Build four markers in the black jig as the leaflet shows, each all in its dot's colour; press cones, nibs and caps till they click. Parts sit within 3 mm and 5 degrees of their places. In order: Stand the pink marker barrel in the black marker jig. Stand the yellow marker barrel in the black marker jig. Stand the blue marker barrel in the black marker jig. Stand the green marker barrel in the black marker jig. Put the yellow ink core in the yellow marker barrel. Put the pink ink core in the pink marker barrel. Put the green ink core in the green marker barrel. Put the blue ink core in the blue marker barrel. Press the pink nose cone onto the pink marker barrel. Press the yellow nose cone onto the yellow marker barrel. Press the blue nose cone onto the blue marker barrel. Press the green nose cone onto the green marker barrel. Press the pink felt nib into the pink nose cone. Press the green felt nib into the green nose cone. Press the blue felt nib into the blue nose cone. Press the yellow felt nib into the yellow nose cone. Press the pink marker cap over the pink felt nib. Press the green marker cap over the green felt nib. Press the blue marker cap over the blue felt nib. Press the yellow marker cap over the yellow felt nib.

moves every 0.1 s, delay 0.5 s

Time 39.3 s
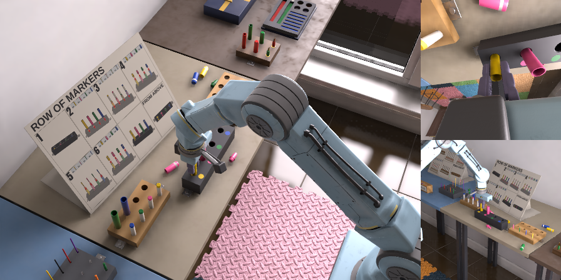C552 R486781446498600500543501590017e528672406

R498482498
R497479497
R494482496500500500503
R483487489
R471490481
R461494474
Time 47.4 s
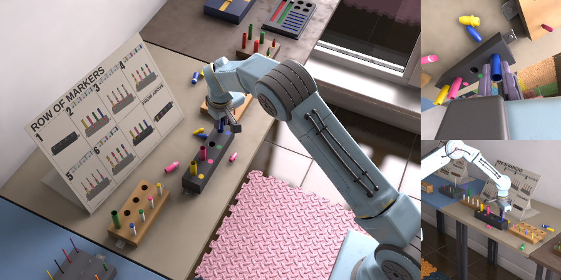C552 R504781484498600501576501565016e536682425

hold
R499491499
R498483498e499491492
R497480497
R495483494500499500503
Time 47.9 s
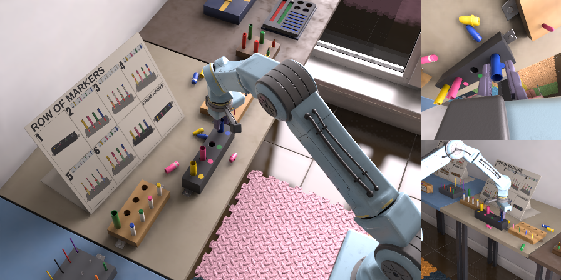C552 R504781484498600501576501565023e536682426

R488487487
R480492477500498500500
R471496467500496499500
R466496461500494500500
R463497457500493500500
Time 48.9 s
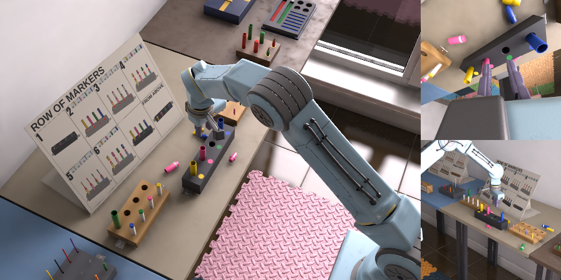C552 R489771467498600501571501570026e531674413

R463498457500491500500
R463498457500492500500
R463498458500493500500
R463498458500493500500
R464499459500494500500
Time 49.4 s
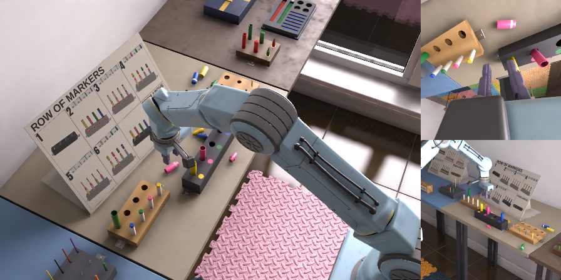C552 R469770443498600501560500580026e522674399

R466500461500495500500
R473503469500496500500
R480505477
R490508488
R497509497
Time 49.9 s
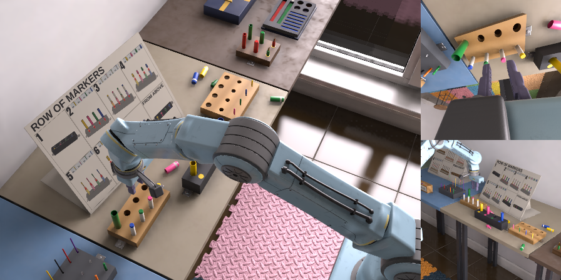C552 R449768419499600501548500588026e514679387

R500506501
R500502500500499500500
hold
hold
hold
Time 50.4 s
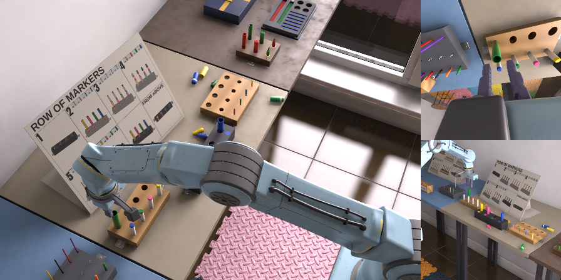C552 R438771407499600501544500590026e508687379

R500505500500500501500
R500512500
R500516500e495509498
R500516500
R500514500
R501511502
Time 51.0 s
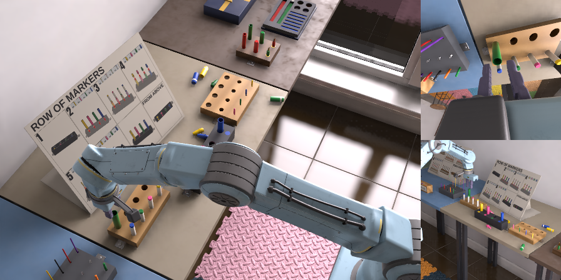C552 R438772407499600501543500590026e508688379

R501507502
R501503501
hold
hold
R500500500500500500474
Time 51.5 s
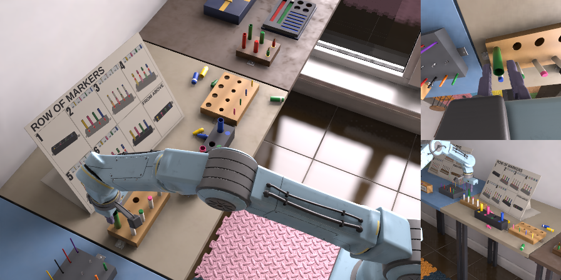C552 R438779407498600501543500590026e506691379

hold
hold
hold
hold
hold
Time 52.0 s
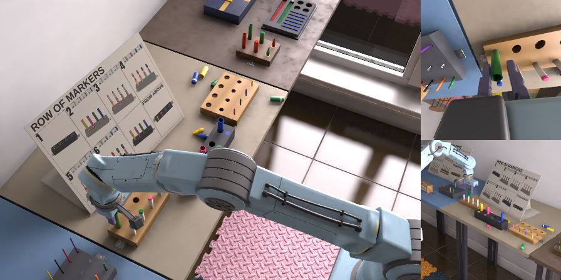C552 R438781407498600501543500590026e506692380

hold
hold
R500490500
R500479501
R503469503
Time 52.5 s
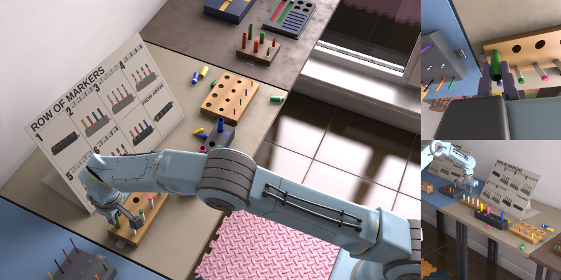C552 R438781407498600501543500590016e506692380

R507465508499501500500
R516462517499502500500
R526463527500502500500
R534468535500503500500
R536474539500504499500
R538479542500504499500
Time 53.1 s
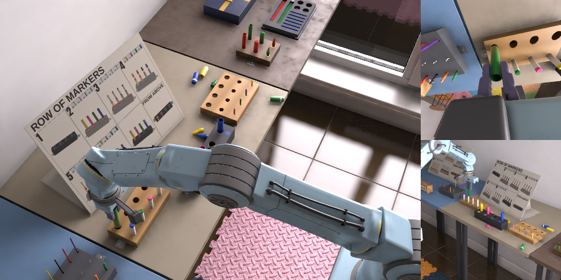C552 R438773408498600501543500590016e508688379

R539484541500504500500
R540489542500504500500
R540493542500504500500
R541498543500504500500
R542502544500504500500
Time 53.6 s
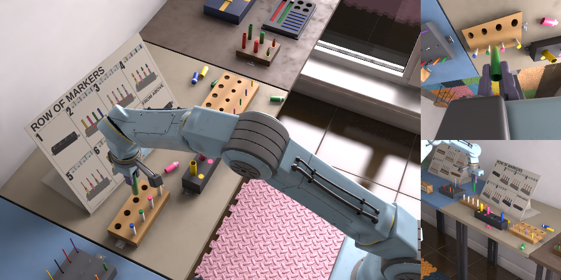C552 R453755423498600500548501588016e519672386

R540508543500504500500
R540513541500504500500e511503522
R537520539500504500500
R532527534500503499500
R523530524500502499500
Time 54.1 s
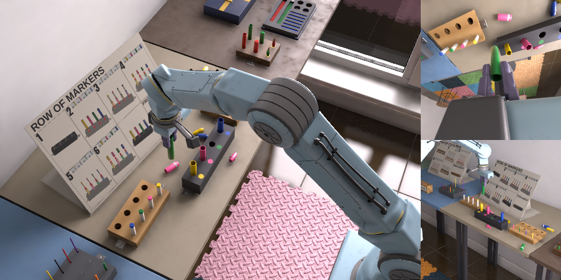C552 R474750446498600501554501584016e530664397

R513528513501501500500
R505522505501501500500
R501514502
R500506500
hold
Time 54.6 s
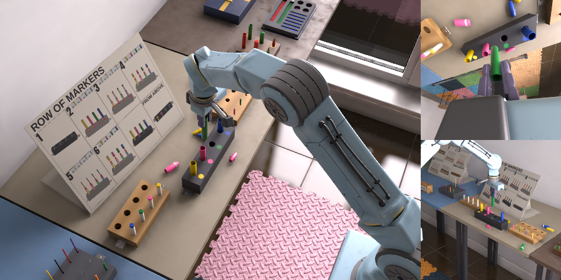C552 R495759468498600500560501580016e536667410

R500500500
hold
hold
hold
R500504499
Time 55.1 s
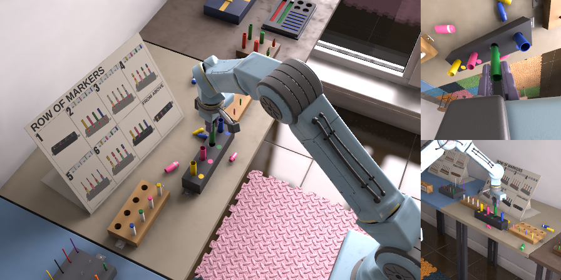C552 R498769472498600501561500579016e535671415

R499508499
R499511499
R500513500
R500517500
R500519500
R500516500
R500512500
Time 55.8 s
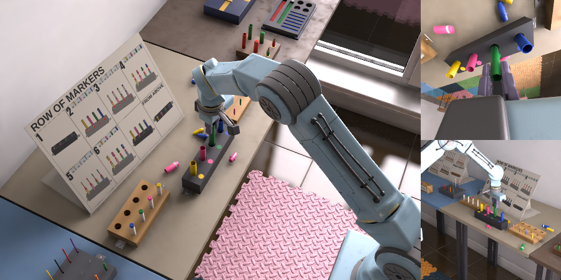C552 R498771471498600501561500579016e535672415

R500507500
R500504500
R500502500
hold
hold
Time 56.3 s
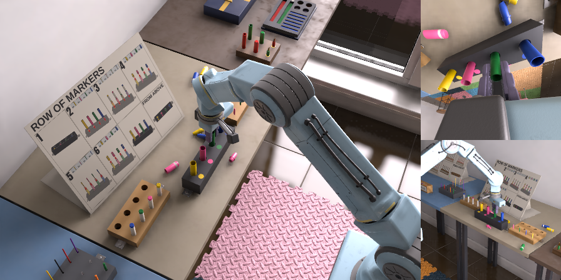C552 R498780471499600501561500579016e533677418

R500501500500500500510
R500501500500500500507
hold
hold
hold
hold
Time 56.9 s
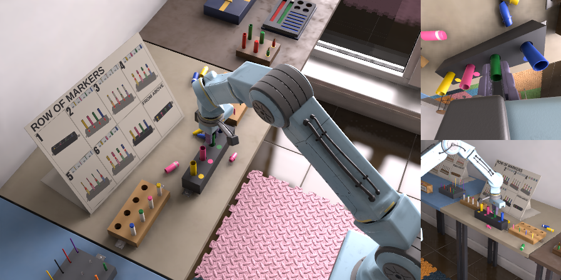C552 R498781471498600501561500579016e532678418

R499490499
R498482498
R497479496
R495483494500499500497
R487489485499498500500
R478494475500497500500
R469498466500495500500
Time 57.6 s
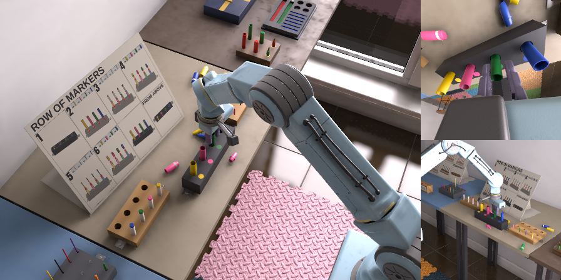C552 R498780471498600501561500579023e532677418

R464499459500493500500
R462500457500492500500
R462501456500492500500
R463503458500493500500
R466503462500494500500
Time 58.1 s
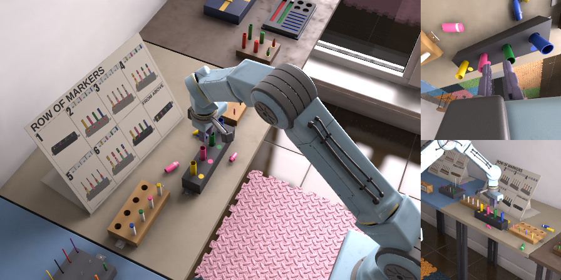C552 R492772465498600501559500581020e532672412

R472505469500495500500
R481506478
R491509489500499500500
R497509497
hold
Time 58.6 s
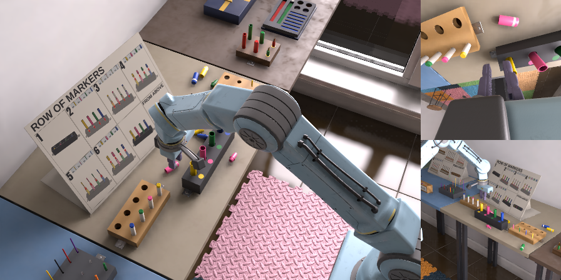C552 R472773442498600501548500588020e523673399

R500502500
hold
hold
hold
R501505501
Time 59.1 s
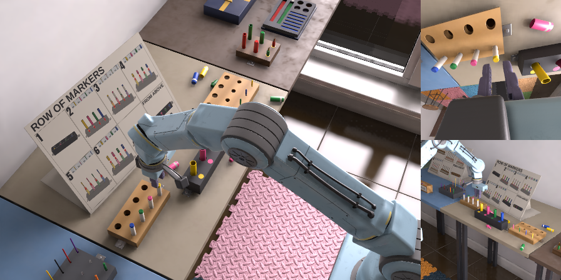C552 R463776431498600501543500590020e518677393

R501511501
R501512501
R500509502
R501505502
R501503502
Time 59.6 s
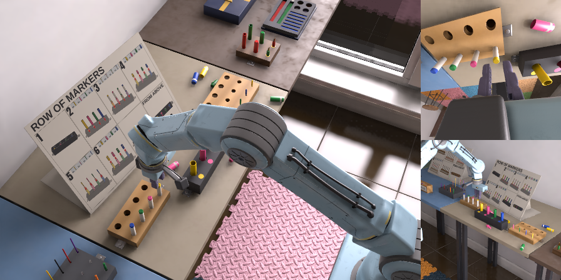C552 R463777431498600501543500590020e518677393

hold
hold
R500500500500500500480
hold
hold
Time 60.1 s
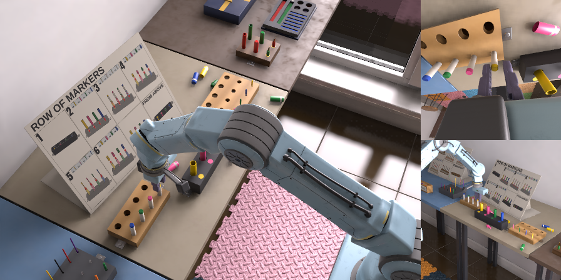C552 R464782432498600501543500590020e517680395

hold
hold
hold
hold
hold
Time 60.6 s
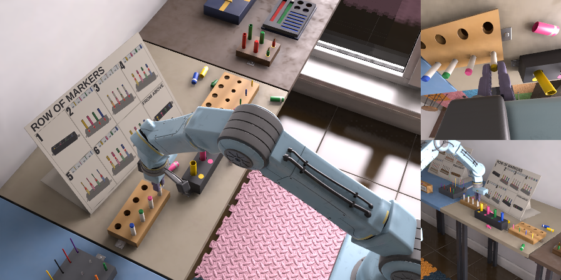C552 R464782433498600501543500590011e517680395

R500491500e501496496
R500482500e504490494
R502475501e507486496
R505473503e510483497
R514470509e516479500
R524466515e521475503
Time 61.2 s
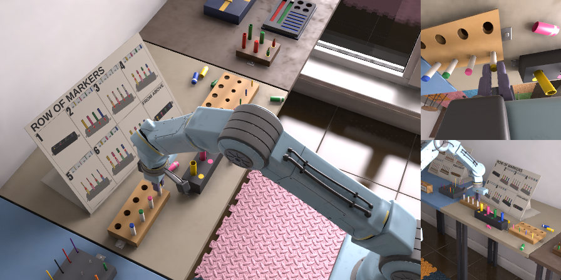C552 R464782433498600501543500590010e517680395

R531466520
R533469521
R532476519
R527483516
R519495512
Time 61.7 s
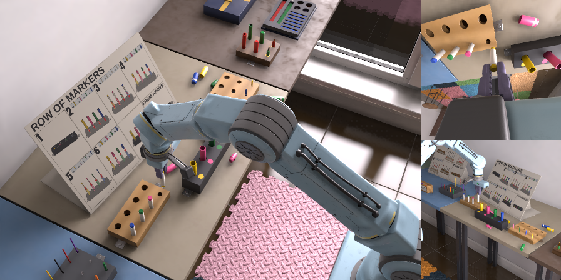C552 R468767435498600501543500590010e522672393

R512504508
R506509504
R501509501
R500506500
hold
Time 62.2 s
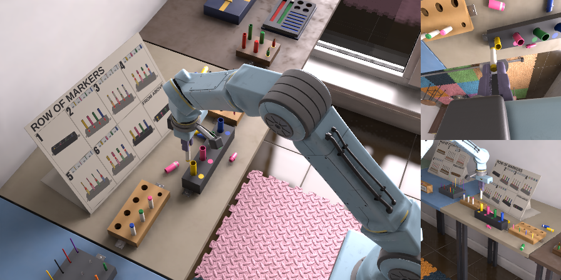C552 R484754445498600501543500590010e534660396

hold
hold
hold
R499504499
R499508499
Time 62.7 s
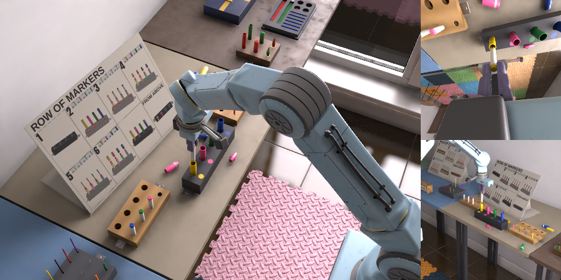C552 R487757447498600501543500590010e535660398

R499512499500500499500
R500513500
R500517500
R500520500
R500521500
R500520500
R500516500
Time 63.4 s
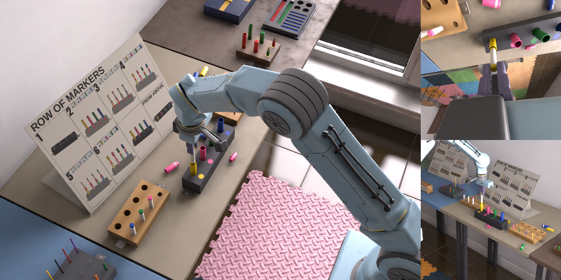C552 R486760447499600501543500590010e533662399

R500511500
R500507500
R500504500
hold
hold
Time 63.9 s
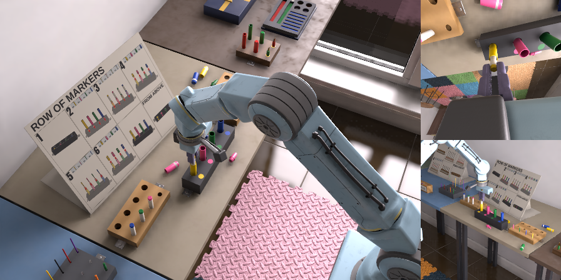C552 R486771447499600501543500590010e530667401

hold
R500500500500500500510
R500500500500500500507
hold
hold
